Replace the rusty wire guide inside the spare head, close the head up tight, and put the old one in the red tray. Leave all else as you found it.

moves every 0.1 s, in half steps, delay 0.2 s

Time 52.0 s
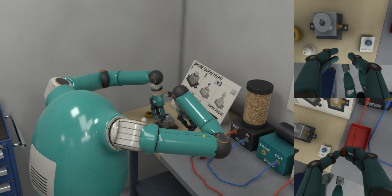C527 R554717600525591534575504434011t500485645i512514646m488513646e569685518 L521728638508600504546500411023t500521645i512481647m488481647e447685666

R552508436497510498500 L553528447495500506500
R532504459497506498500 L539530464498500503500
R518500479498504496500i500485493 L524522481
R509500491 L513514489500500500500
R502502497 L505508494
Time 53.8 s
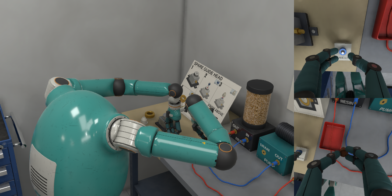C527 R569719582531591528569499427011t500485645i512514646m488513646e568679494 L536738621500600500546500411023t500521645i512481647m488481647e467687648

L500512500
L500512500
L500510500e499498502
L500510500
L500510500
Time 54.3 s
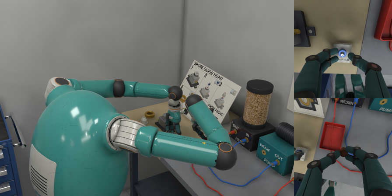C527 R569719582531591528569499427011t500485645i512514646m488513646e568679494 L536742621500600500546500411023t500521645i512481647m488481647e467689648

L500512500
L500512500
L500512500
L500500500m500499500
hold
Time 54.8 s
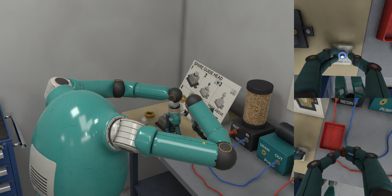C527 R569719582531591528569499427011t500485645i512514646m488513646e568679494 L536744621500600500546500411022t500521645i512480646m488481646e466689648

hold
hold
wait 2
L500498500t500496500i500505500m500504500
L500496500
Lt500496500i500505500m500505500
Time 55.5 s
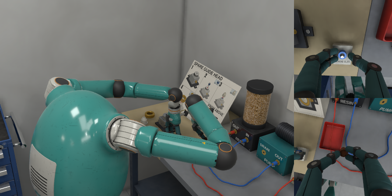C527 R569719582531591528569499427011t500485645i512514646m488513646e568679494 L536744621500600500546500411023t500521645i512480646m488481646e466690648

Lt500496500i500505500m500505500
Lt500500501i500501500m500502500
Lt500493497i500506497m500504498
Lt500486494i500511495m500509496
Lt500481491i500514494m500512495
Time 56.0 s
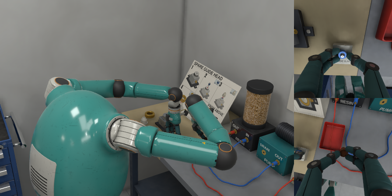C527 R569719582531591528569499427011t500485645i512514646m488513646e568679494 L536743621500600500546500411015t500517646i512485647m488486647e466689648

Lt500486494i500512496m500509497
L500498500t500488495i500511496m500507497
L500492500
L500482500
L499476502
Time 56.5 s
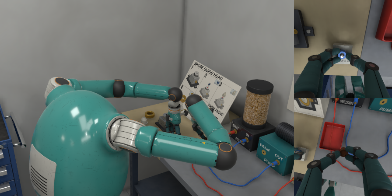C527 R569719582531591528569499427011t500485645i512514646m488513646e568679494 L536743621500600500546500411011t500515645i512485646m488487646e466689648

L499468504
L499462512
L495458531
L491458550
L489458569
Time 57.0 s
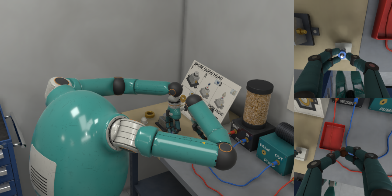C527 R569719582531591528569499427011t500485645i512514646m488513646e568679494 L536735622500600500546500411012t500515645i512485646m488487645e467686649

L490460582
L488470588
L485478588
L486490587
L488498581
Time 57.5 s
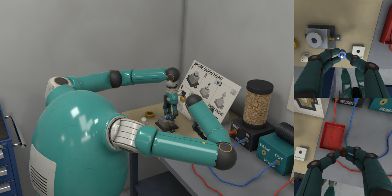C527 R569719582531591528569499427011t500485645i512514646m488513646e568679494 L533725642500600500546500411012t500515645i512485646m488487645e461679657

L490500557e484488515
L495500534
L498500516
L500500507
hold
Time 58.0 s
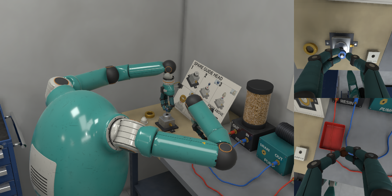C527 R569719582531591528569499427011t500485645i512514646m488513646e568679494 L530724660500600500546500411012t500515645i512485646m488487645e456677661

hold
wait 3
L500502497501500498500
L500506497503500500500
L498508499503500500500
L500510497503500500500i500512495m500506498
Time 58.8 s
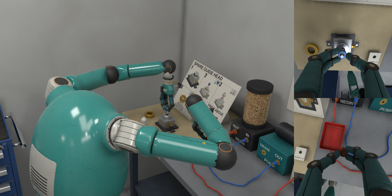C527 R569719582531591528568499427011t500485645i512514646m488513646e568679494 L530724660500600500546500411012t500515645i512485646m488487645e456677661

L498510499503500500500
L498510499
L500510500
L500510500
L500508500
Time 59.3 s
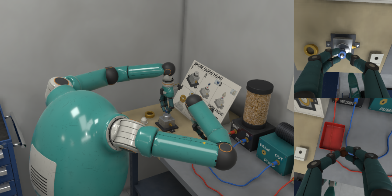C527 R569719582531591528569499427011t500485645i512514646m488513646e568679494 L530727660501600503546502411012t500515645i512485646m488487646e455678662

L500508500
L500510500
L500510500
L500510500
L500510500
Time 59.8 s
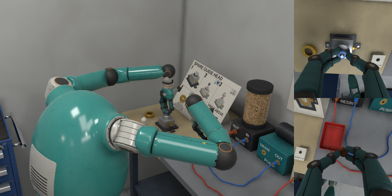C527 R569719582531591528569499427011t500485645i512514646m488513646e568679494 L530729660501600503546502411012t500515645i512485646m488487646e455680662

Rt500517493i500484493m500489496 L500500500i500513495m500507498
Lt500487495i500514495m500508498
Lm500508497
hold
hold
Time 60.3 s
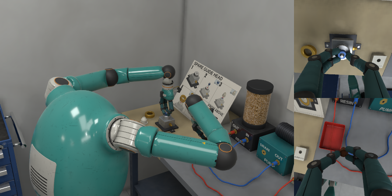C527 R569719582531591528569499427011t500485645i512514646m488513646e568679494 L530730660501600502546502411011t500515644i512485646m488487646e455680661

hold
Lt500488495i500513495m500507498
L500500500500498500500t500495498i500506498m500503499
Lt500501500i500499500m500499500
L500500500500500500500t500502500i500498500m500498500
Lt500503500i500497500m500497500
L500498500t500504500i500497500m500496500
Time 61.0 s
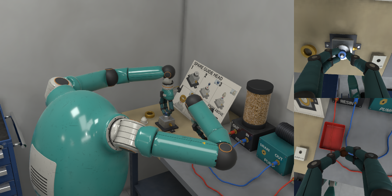C527 R569719582531591528569499427011t500485645i512514646m488513646e568679494 L530730660501600503546502411014t500516645i512484647m488486646e455680662

L500488500t500507500i500493500m500491500
L498476499
L486466499502500497500i500496500
L468464504505498494500t500504501i500497500m500496501
L440474511505492489500t500507501i500494500m500493501
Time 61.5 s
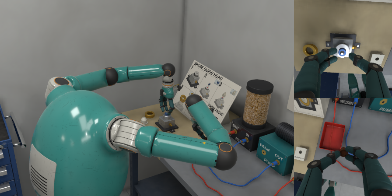C527 R569719582531591528568499427011t500485645i512514646m488513646e568679494 L529727660501600503546502411029t500524645i512477647m488478646e455679662

L417492511508490486500m500494500
L408512514510488483500
L407530516510488480500
L416548513509488481500
L430558508507490483500e401528514
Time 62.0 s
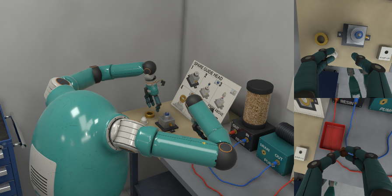C527 R569719582531591528569499427011t500485645i512514646m488513646e568679494 L510724663514598512554502416042t500530646i512471647m488471646e435681673

L452548505504492488500
L472528504503496492500
L486516502502498497500
L493508502
hold
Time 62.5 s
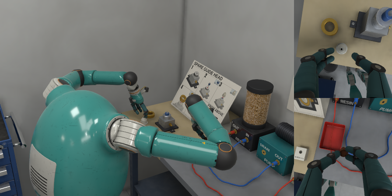C527 R569719582531591528569499427011t500485645i512514646m488513646e568679494 L496735665525595519560500420043t500531646i512471647m488470646e411688677

hold
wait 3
L502508501
L505516504
L508526506
L510534507
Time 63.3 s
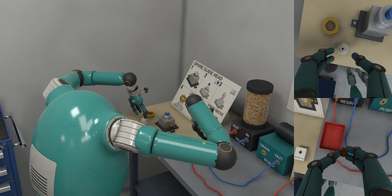C527 R569719582531591528569499427011t500485645i512514646m488513646e568679494 L496736666525595519560500420043t500531646i512471647m488470646e410689677

L510536507
L508532506t500495499i500505499m500504500
L505522506t500488499i500512499m500512500
L503514502t500489500i500511500
L502506501t500497499i500502499m500502499
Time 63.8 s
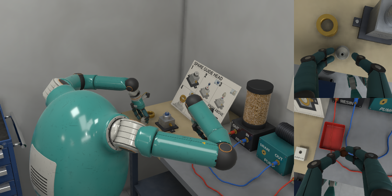C527 R569719582531591528569499427011t500485645i512514646m488513646e568679494 L498745667525595519560500420041t500530646i512471647m488471646e412694675

Lt500494498i500504499m500503499
L500504500t500489496i500507498m500506498
Li500508498m500507498
Li500508498m500508498
Lt500489496i500510497m500509498
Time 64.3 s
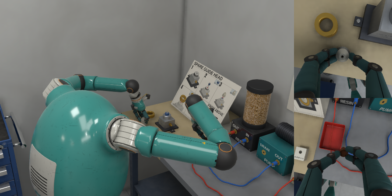C527 R569719582531591528569499427011t500485645i512514646m488513646e568679494 L498747668525595519560500420025t500521645i512479646m488478646e412694675

hold
hold
L500496500
L503486500
L510466497
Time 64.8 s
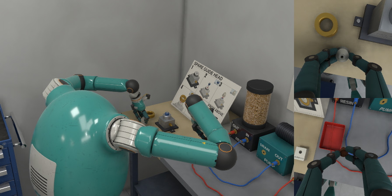C527 R569719582531591528569499427011t500485645i512514646m488513646e568679494 L498746668524595519560500420023t500520645i512480646m488480646e412694675

L516450492
L526436484
L537428477e548464503
L548428471
L556440467
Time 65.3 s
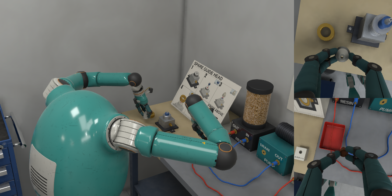C527 R569719582531591528568499427011t500485645i512514646m488513646e568679494 L503734665525595519560500420023t500520645i512480646m488480646e416690676

L562458466
L562478466
L549492474
L530498482
L514500491
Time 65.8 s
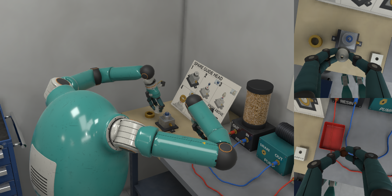C527 R569719582531591528568499427011t500485645i512514646m488513646e568679494 L519722656524595519560500420023t500520645i512480646m488480646e435684672

L507500498
hold
hold
hold
hold
hold
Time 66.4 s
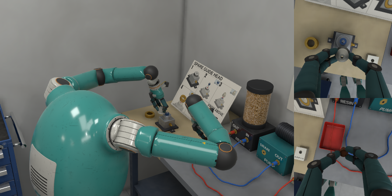C527 R569719582531591528569499427011t500485645i512514646m488513646e568679494 L522722655525595519560500420023t500520645i512480646m488480646e440684670

L505500504
L513500509
L524498515499500504500
L532500521
L529506518499500504500
L521512515499500504500
L513516509
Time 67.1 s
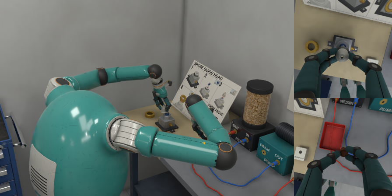C527 R569719582531591528568499427011t500485645i512514646m488513646e568679494 L526722657523596518560501420023t500520645i512480646m488480646e444682668

L505522504
L500522500e497504500
L500516500
L500510500
L500508500
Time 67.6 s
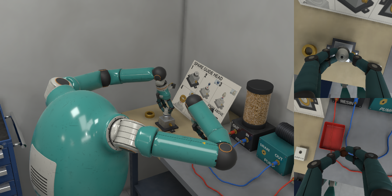C527 R569719582531591528569499427011t500485645i512514646m488513646e568679494 L530727660520596518560502420023t500520645i512480646m488480646e446684667

L500504500
hold
hold
Lt500494498i500505498m500503499
L500502500500498500500t500499500i500501500m500501500
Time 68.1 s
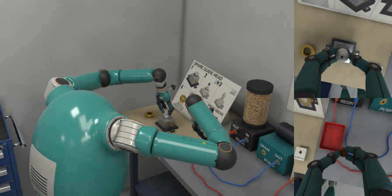C527 R569719582531591528569499427011t500485645i512514646m488513646e568679494 L530729660521596518560502420023t500520645i512480646m488480646e446684667

Lt500502500i500499500m500498500
L500500500500500500500t500503500i500497500m500497500
Lt500504500i500496500m500496500
L500498500t500508500i500492500m500492500
L498488499t500509500i500492500m500492500
L494478498m500493500
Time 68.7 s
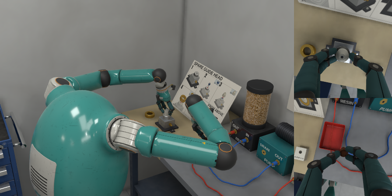C527 R569719582531591528569499427011t500485645i512514646m488513646e568679494 L530729660521596518560502420029t500524645i512477646m488477646e446684667

L488466499
L483458503499496502500t500504500i500496500m500495500
L472464522492488504500t500510500i500490500m500490500
L461480546488480506500
L452500566485474507500
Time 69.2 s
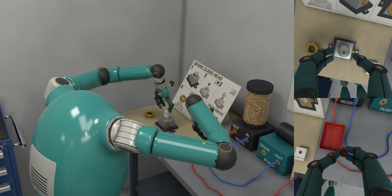C527 R569719582531591528569499427011t500485645i512514646m488513646e568679494 L527722660520596518561502421047t500533645i512468646m488468646e445681668

L448518574484470508500
L451542571485466511500e466512512
L458562561485466511500e475518507
L463572557487468511500
L467570548489472509500
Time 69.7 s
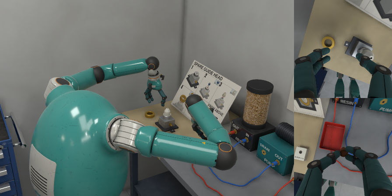C527 R569719582531591528569499427011t500485645i512514646m488513646e568679494 L515724676510599509579498439065t500542645i512460646m488460646e436682672

L477552535492478507500
L487530521496486505500
L494516508
L496508505499498502500
hold
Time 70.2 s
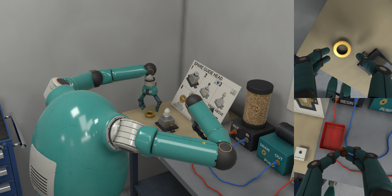C527 R569719583531591528569499427011t500485645i512514646m488513646e568679494 L507739687501600500591499459065t500542645i512459646m488459646e434687672

L500500500
hold
hold
hold
L500506500
L503514500
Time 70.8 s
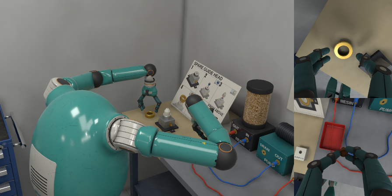C527 R569719582531591528569499427011t500485645i512514646m488513646e568679494 L506740688500600500592500460065t500542645i512459646m488459646e434688672

L503524500
L503530500
L501526498
L501518498t500495500i500504500m500504500
L500510500t500492501i500507501m500507501
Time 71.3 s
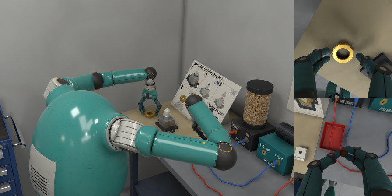C527 R569719582531591528569499427011t500485645i512514646m488513646e568679494 L507746688500600500592500460065t500542645i512459646m488459646e434690671

L500506500t500493500i500505500m500505500
Lt500498500
Lt500495500i500505500m500505500
Lt500500501i500505500
Li500505500m500505500
Lt500492498i500505499m500504499
Lt500481495i500511498m500510498
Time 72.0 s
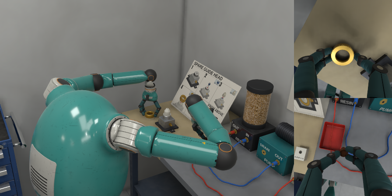C527 R569719582531591528569499427011t500485645i512514646m488513646e568679494 L507748688500600500592500460051t500536646i512467647m488468647e434691671

L500498500t500475492i500516496m500515496
L500492500t500478494i500515496m500514497
L501484498t500480495i500516497m500515497
L503468492t500481495m500514497
L507452483t500482496i500515497
L513436472t500483496m500513498
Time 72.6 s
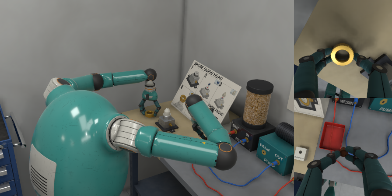C527 R569719582531591528569499427011t500485645i512514646m488513646e568679494 L507746688500600500592500460047t500532645i512468647m488468646e434691671

L518426461500502500500i500514497e516464502
L521424454t500484496m500512498
L523426448500502500500
L528438438t500485496i500513497
L531454434500502500500
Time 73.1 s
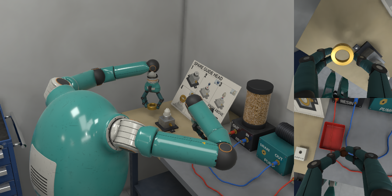C527 R569719582531591528568499427011t500485645i512514646m488513646e568679494 L511729679501600500591500460047t500532645i512467647m488468647e437683671

L532476429
L531490431499502502500
L523498448
L515498469
L508500486
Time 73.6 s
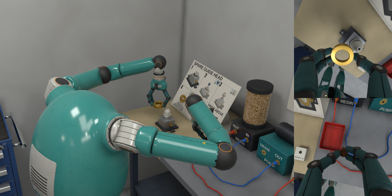C527 R569719582531591528568499427011t500485645i512514646m488513646e568679494 L519719661500600500591500458047t500532645i512467647m488468647e447680667

L502500494
hold
hold
hold
hold
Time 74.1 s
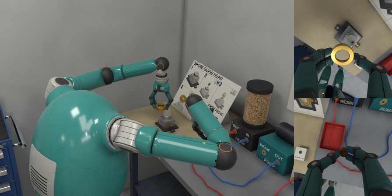C527 R569719582531591528569499427011t500485645i512514646m488513646e568679494 L521719656500600500591500458047t500532645i512467647m488468647e450680665

hold
L508500503
L515500506
L526500512
L534502515
L532508514
L525518511
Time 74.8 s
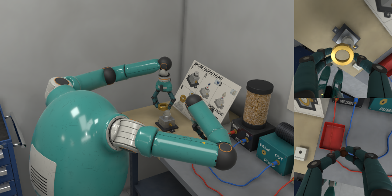C527 R569719582531591528568499427011t500485645i512514646m488513646e568679494 L525719659500600500591500458047t500532645i512467647m488468647e453679664

Ri500483492 L514528508
L506534505
L502534501e496512502
L501528498501500498500
L500520500
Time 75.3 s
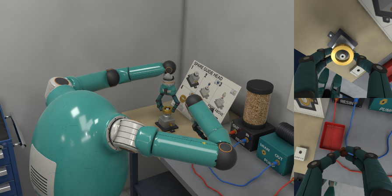C527 R569719582531591528569499427011t500485645i512514646m488513646e568679494 L530726661500600500591500458047t500532645i512467647m488468647e457680660

L500516500
L500510500
L498506499
hold
hold
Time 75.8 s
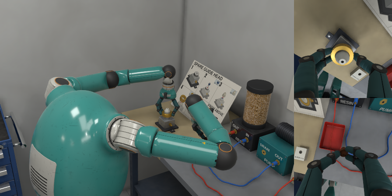C527 R569719582531591528569499427011t500485645i512514646m488513646e568679494 L530731661500600500591500458047t500532645i512467647m488468647e456683660

L502502501500522500500
L500502500500550500500
L500500500500572500500
L500502500500590500500
L500502500500600500500
